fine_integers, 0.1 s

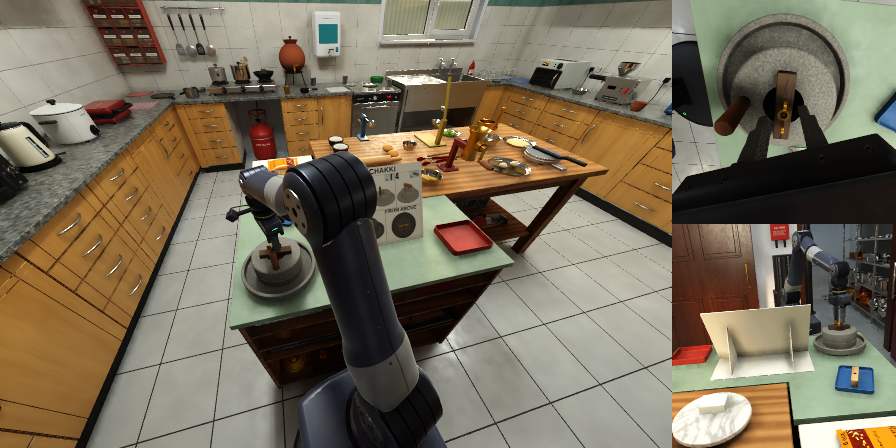R 539 145 139, 0 0 -100, 96 26 0, 38. Base. Head -20 42. Camera 20 125 656, 70 -25 -67, -34 -94 0
53883,14541,13901,19065,24953,68,3822,0,0,0,-3480,7334

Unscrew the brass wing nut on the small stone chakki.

53906,14523,12721,19056,24945,97,3822,-3,7,0,-3477,7334
